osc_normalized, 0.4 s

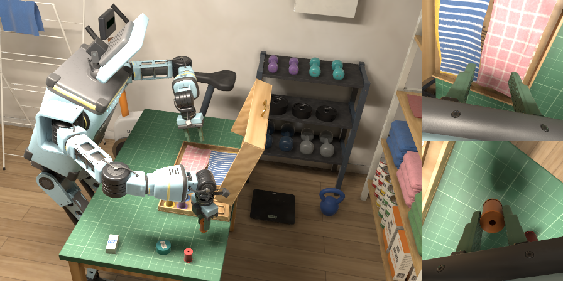R 624 -362 73, 1 1 -100, 71 -71 0, 30. L 501 71 155, 25 1 -97, -97 0 -25, 50. Base. Camera 796 -1520 1280, -11 81 -57, 98 17 4

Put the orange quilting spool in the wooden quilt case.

[-0.162, 0.127, 0.188, 0.000, 0.000, 0.000, 0.50, 0.000, 0.000, 0.000, 0.000, 0.000, 0.000, 0.09, 0.000, 0.000, 0.000]
